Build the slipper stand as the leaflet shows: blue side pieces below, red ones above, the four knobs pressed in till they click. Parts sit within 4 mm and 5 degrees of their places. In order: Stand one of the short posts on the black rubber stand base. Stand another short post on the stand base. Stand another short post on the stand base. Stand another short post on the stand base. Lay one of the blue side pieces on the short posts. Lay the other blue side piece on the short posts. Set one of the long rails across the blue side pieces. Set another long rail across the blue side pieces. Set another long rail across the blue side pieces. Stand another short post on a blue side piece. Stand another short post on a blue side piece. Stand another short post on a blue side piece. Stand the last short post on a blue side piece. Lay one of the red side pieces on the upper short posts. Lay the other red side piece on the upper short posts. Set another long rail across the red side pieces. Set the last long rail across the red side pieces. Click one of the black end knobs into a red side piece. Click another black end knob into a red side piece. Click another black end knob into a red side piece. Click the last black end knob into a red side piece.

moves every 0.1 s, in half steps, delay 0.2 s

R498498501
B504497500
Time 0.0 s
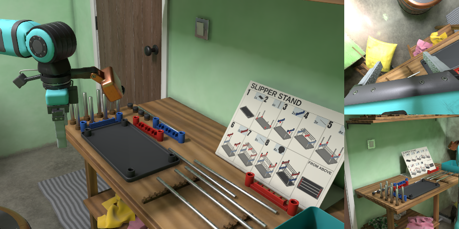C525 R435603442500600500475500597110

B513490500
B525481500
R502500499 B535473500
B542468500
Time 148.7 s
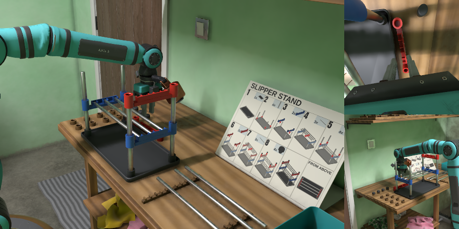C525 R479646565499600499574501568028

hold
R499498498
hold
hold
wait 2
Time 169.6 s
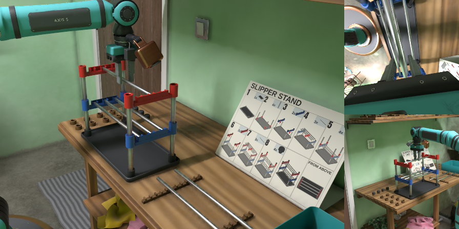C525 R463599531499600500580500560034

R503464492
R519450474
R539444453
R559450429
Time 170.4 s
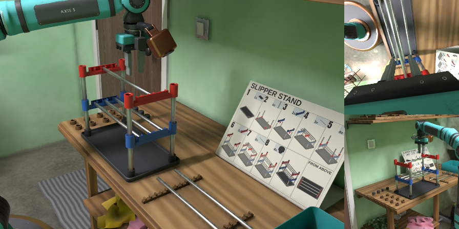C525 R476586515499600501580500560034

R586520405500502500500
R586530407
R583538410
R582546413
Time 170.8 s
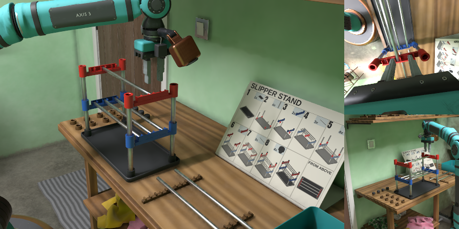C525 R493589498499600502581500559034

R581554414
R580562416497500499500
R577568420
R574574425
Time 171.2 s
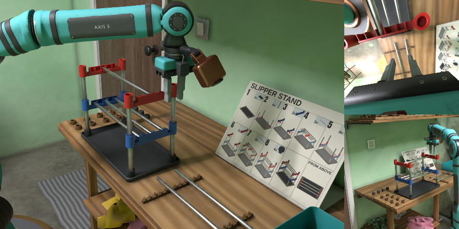C525 R508599482499600501581500559034

R572580428
R567586432
R562592437
R556598443
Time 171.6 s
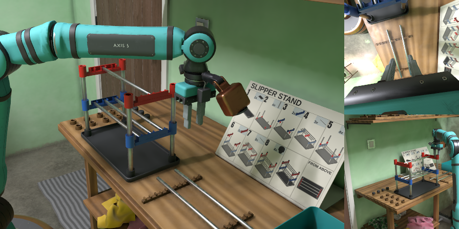C525 R522613468499600501581501559034

R549600451
R535598465498500496500
R521584478
R509560490
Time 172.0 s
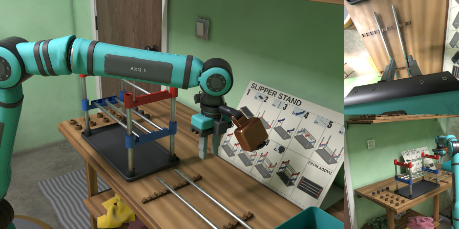C525 R532632459499600501581500559034

R503536497
R500518500
hold
hold
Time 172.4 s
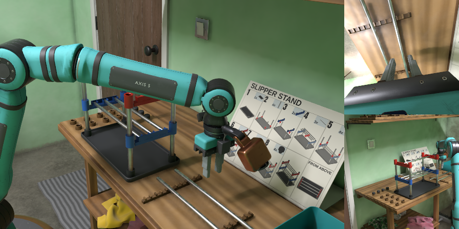C525 R533641457500600500581500559034

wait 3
R497496503
hold
hold
R496496502
hold
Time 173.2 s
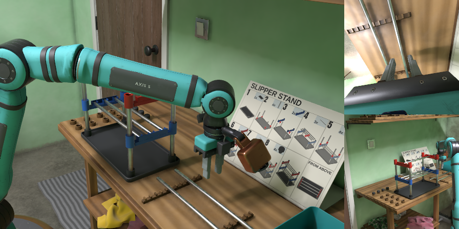C525 R533641458500600500581500559034

hold
R498510501
R498528501
R498558501
R498578501
R498582501
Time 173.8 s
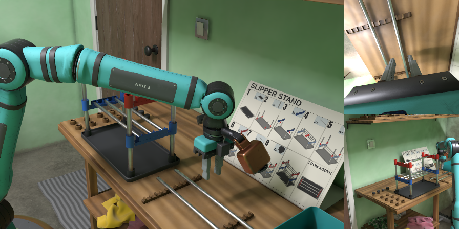C525 R533645458500600500581500559034

R496570502
R496548502500502500500
R498530501
R498514501
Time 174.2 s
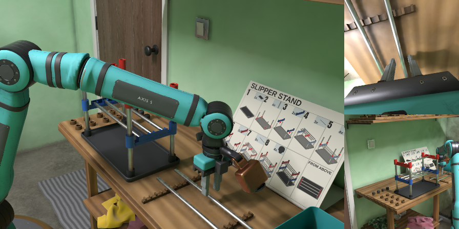C525 R533659457500600500581500559034

hold
hold
R498496501500500500466
hold
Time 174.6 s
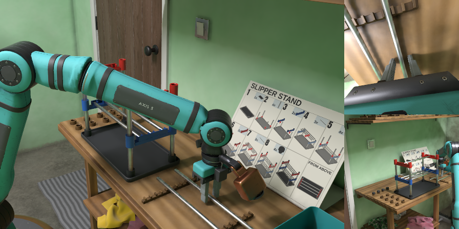C525 R533662457500600500581500558034

hold
hold
hold
hold
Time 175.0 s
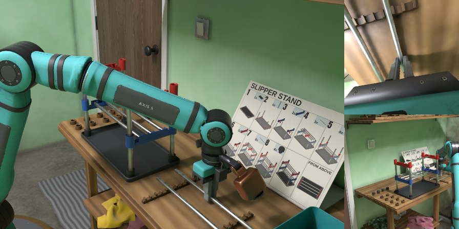C525 R533662457500600501581500558011

R498482501
R498464501
R498430505
R499404509499500498500
R506382519500500496500
R509376531502500495500
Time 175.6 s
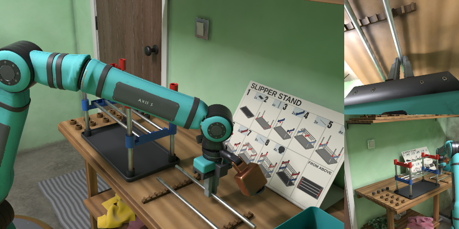C525 R533655458500600501581500558011

R513378547506500493500
R514384559507502491500
R515390572508502488500
R512396584507502486500
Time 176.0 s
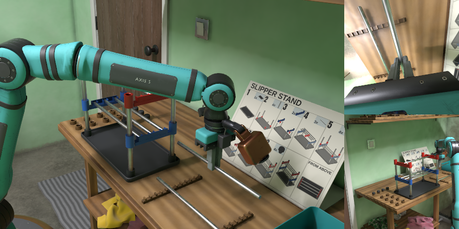C525 R535633464503600502581496558011

R507404593508502483500
R499412600508504483500
R488418605508504483500
R477424605509502485500
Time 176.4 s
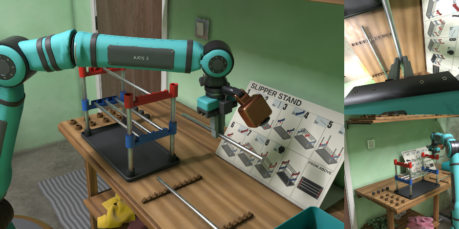C525 R537614479512599506581486557011

R462428605509500485500
R448436603509500485500
R433440598508500488500
R421444590506500489500
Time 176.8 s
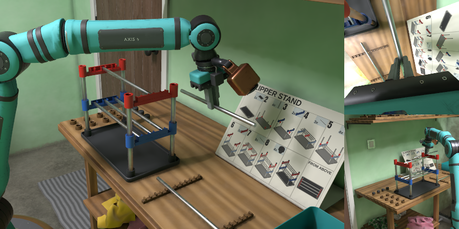C525 R533601498522597511580476554011

R410450580506500493500
R400454571506498493500
R391460560
R382466550502498499500
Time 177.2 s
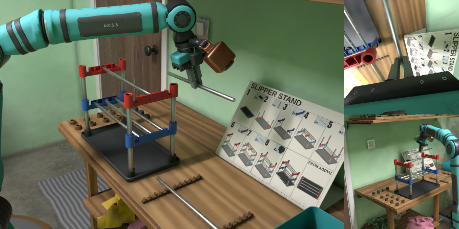C525 R519591515528595514579469553011

R378470541502496504500
R374476532501496506500
R370480523499496507500
R367486515496496510500
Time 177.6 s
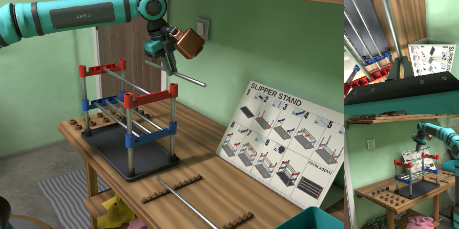C525 R497586524528594516578467554011

R367492509493496514500
R368500502491496519500
R376512494487498525500
R389522491482498529500
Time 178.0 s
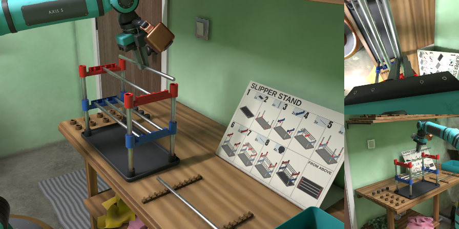C525 R473584527522597514578474557011

R422530490479498528500
R453530492482498525500
R478526494488498518500
R492520497494500511500
